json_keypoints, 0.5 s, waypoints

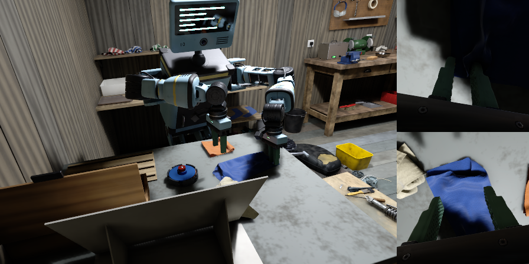R 581 -132 130, 1 1 -100, -100 1 -1, 55. L 625 101 17, 13 -2 -99, -99 10 -14, 21. Base. Camera 1285 -496 558, -84 34 -42, 40 91 -7
{"right": {"points": [580.5, -132.9, 249.6, 618.8, -132.6, 129.8, 543.8, -131.7, 129.4]}, "left": {"points": [609.0, 103.6, 135.6, 604.8, 102.8, 13.9, 645.6, 98.6, 19.5]}, "base": [0.0, 0.0, 0.000]}

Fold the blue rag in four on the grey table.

{"right": {"points": [580.7, -133.1, 249.5, 618.9, -132.8, 129.8, 543.9, -131.8, 129.3]}, "left": {"points": [615.3, 103.5, 133.8, 602.0, 103.9, 10.8, 660.5, 97.8, 18.9]}, "base": [0.0, 0.0, -0.001]}
